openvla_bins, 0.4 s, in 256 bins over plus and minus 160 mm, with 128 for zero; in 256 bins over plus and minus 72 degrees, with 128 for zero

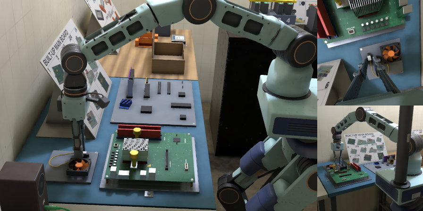R -232 125 1209, -4 88 47, -1 47 -88, 22. Base. Camera 727, 3 -88 -48

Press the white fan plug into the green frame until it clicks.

128 128 128 128 128 128 18 128 128 128
